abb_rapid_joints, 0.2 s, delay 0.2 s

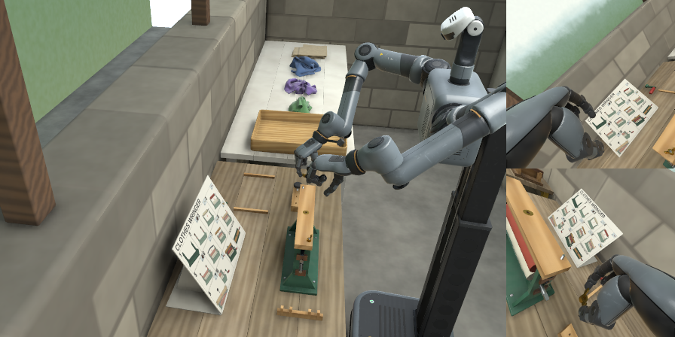R joints 83 51 -112 114 24 -36 89, 525 -4 237, 1 3 -100, 84 55 2, 16, tips 17 23 123, 25 68 125, 6 44 67, -13 41 60. L joints 34 146 -72 119 24 30 83, 443 492 511, 28 -7 -96, -93 24 -28, 26, tips 16 -18 124, 26 -75 125, 6 -44 75, -13 -40 67. Torso joints 828. Base. Camera 396 1559 1225, 18 -83 -53, -97 -22 2
T_ROB_R: MoveAbsJ [83.0,51.0,-112.3,113.6,23.6,-36.0,89.2], vmax, fine, tool0;
T_ROB_R: g_MoveTo 16.3;
T_ROB_R: Set_thumb [16.7,23.2,123.2];
T_ROB_R: Set_index [25.4,68.2,124.8];
T_ROB_R: Set_middle [5.6,43.8,67.4];
T_ROB_R: Set_ring [-13.3,41.3,60.1];
T_ROB_L: MoveAbsJ [34.2,145.9,-71.8,119.3,23.8,29.8,82.7], vmax, fine, tool0;
T_ROB_L: g_MoveTo 25.5;
T_ROB_L: Set_thumb [16.4,-17.7,123.9];
T_ROB_L: Set_index [26.1,-75.5,124.7];
T_ROB_L: Set_middle [5.6,-44.0,74.6];
T_ROB_L: Set_ring [-13.1,-40.3,66.6];
Set_torso [827.7];
Set_base [0.0,0.0,0.0];

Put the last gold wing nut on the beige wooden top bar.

T_ROB_R: MoveAbsJ [92.1,46.6,-116.3,110.1,33.9,-21.6,74.7], vmax, fine, tool0;
T_ROB_R: g_MoveTo 1.5;
T_ROB_R: Set_thumb [17.6,28.4,122.4];
T_ROB_R: Set_index [25.5,62.8,123.7];
T_ROB_R: Set_middle [5.6,43.8,67.3];
T_ROB_R: Set_ring [-13.2,41.3,60.0];
T_ROB_L: Set_thumb [16.3,-17.6,123.8];
T_ROB_L: Set_index [25.9,-75.4,124.5];
T_ROB_L: Set_middle [5.6,-44.0,74.7];
T_ROB_L: Set_ring [-13.3,-40.2,66.7];
